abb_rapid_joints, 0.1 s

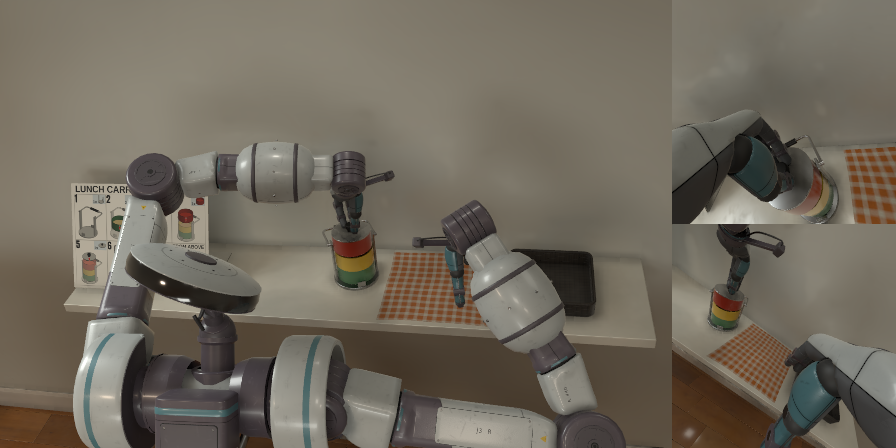R joints 23 76 57 134 88 -101 33, 471 -456 218, 0 0 -100, 100 0 0, 119, tips 21 -14 152, 30 130 154, 6 130 155. L joints 152 6 -100 92 81 -95 109, 740 -172 178, 0 -1 -100, -89 -45 0, 15, tips 22 -41 153, 30 -75 154, 5 -78 155. Torso joints 285. Base. Camera -809 -496 1270, 80 19 -57, 15 -98 -12
T_ROB_R: MoveAbsJ [23.1,76.0,57.2,134.5,87.9,-100.8,32.9], vmax, fine, tool0;
T_ROB_R: g_MoveTo 119.0;
T_ROB_R: Set_thumb [21.3,-13.6,151.9];
T_ROB_R: Set_index [30.0,129.6,153.6];
T_ROB_R: Set_middle [5.7,130.2,154.5];
T_ROB_L: MoveAbsJ [152.1,6.2,-99.9,91.7,81.2,-94.8,109.1], vmax, fine, tool0;
T_ROB_L: g_MoveTo 14.6;
T_ROB_L: Set_thumb [21.5,-41.3,152.7];
T_ROB_L: Set_index [30.1,-74.8,154.2];
T_ROB_L: Set_middle [5.2,-78.0,154.5];
Set_torso [285.3];
Set_base [0.0,0.0,0.0];

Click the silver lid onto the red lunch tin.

T_ROB_L: MoveAbsJ [152.1,6.2,-99.8,91.7,81.2,-94.8,109.0], vmax, fine, tool0;
T_ROB_L: g_MoveTo 0.2;
T_ROB_L: Set_thumb [22.5,-57.3,147.7];
T_ROB_L: Set_index [29.1,-66.1,151.1];
T_ROB_L: Set_middle [5.7,-71.8,152.3];
Set_base [0.1,0.0,0.0];
